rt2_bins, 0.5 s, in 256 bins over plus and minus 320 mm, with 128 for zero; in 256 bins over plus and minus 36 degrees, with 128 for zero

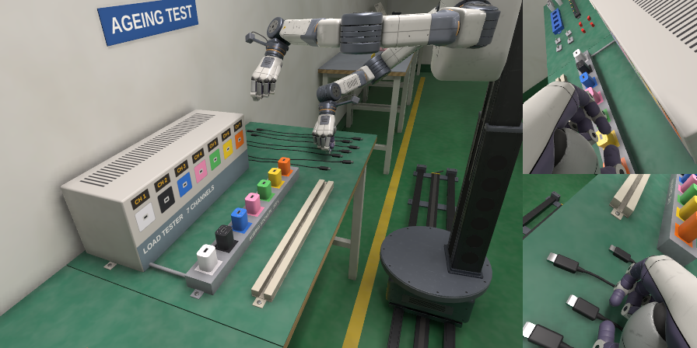R 451 153 18, -12 1 -99, 9 100 0, 9, tips 18 30 106, 18 63 107, 6 44 74, -10 40 66, -21 39 60. L 653 330 264, 12 -1 -99, -11 -99 0, 5, tips 17 -32 105, 18 -61 106, 6 -43 73, -10 -40 65, -21 -39 59. Base. Camera 273 1365 608, 31 -82 -49, -94 -32 -7

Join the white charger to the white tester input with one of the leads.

0 128 128 120 128 129 126 228 128 128 128 128 128 128 128 128 128 128 128 128 128 128 128 128 128 128 128 128 128 230 128 128 128 128 128 128 128 128 128 128 128 128 128 128 128 128 128 128
